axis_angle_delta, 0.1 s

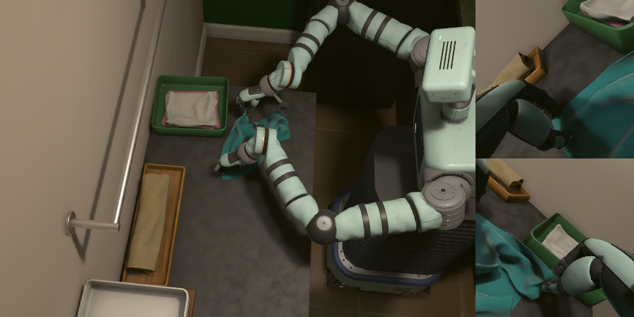R 626 -112 53, 16 15 -98, 98 4 17, 0, tips 11 31 106, 15 40 105, 4 39 106. L 653 80 19, 0 0 -100, -98 -22 0, 28, tips 12 -19 105, 17 -59 106, 3 -60 105. Base. Camera 584 797 1471, 3 -46 -89, -100 -9 2

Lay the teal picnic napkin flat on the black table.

right position: 0.0 0.0 0.0; thumb: 0.4 2.1 -0.8; index: 0.2 -1.2 -0.5; middle: 0.1 -0.7 -0.4
left position: -0.2 -0.1 -0.5; gripper: 2.8; thumb: 0.0 0.0 0.0; index: 0.0 0.0 0.0; middle: -0.1 0.0 0.1
base: 0.0 0.0 0.0
